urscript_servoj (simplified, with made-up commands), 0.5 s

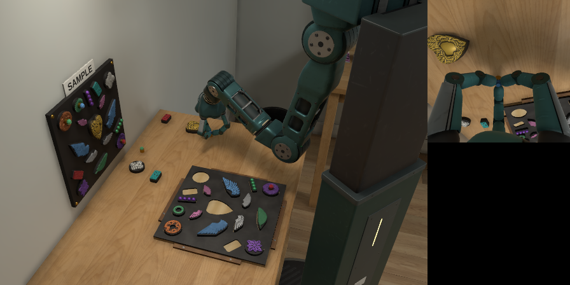R joints -22 5 118 -17 -85 -158, 434 106 47, 1 0 -100, -100 9 -1, 9, tips 0 -14 136, 11 6 136, -11 6 136. Torso joints 670. Base. Camera -556 720 906, 67 -42 -61, -54 -84 0
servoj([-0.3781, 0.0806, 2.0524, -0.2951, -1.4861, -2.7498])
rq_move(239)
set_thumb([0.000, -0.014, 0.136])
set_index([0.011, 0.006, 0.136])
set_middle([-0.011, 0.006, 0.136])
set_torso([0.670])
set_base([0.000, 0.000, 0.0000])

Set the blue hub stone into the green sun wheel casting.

servoj([-0.8564, 0.0470, 2.1184, -0.5460, -1.6821, -2.4058])
rq_move(255)
set_thumb([0.000, -0.010, 0.133])
set_index([0.003, 0.003, 0.131])
set_middle([-0.003, 0.002, 0.130])
set_base([0.000, 0.000, 0.0005])
